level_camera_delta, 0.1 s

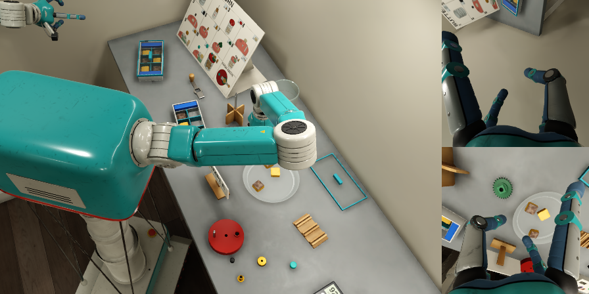R 134 1142 811, 1 100 1, 19 1 -98, 42, tips 0 -29 123, 92 0 112, 0 27 123, -96 0 108. L -532 942 1178, 32 57 75, -12 82 -57, 43, tips 0 28 123, 96 0 108, 0 -28 123, -93 0 111. Base. Camera 1272, 1 83 56, 100 -1 0

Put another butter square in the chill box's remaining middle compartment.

R522535487500481500502t500500500i502500498m500502500r501500501 L500500500500500500501t500500500i500500500m500500500r497500497 B500500500
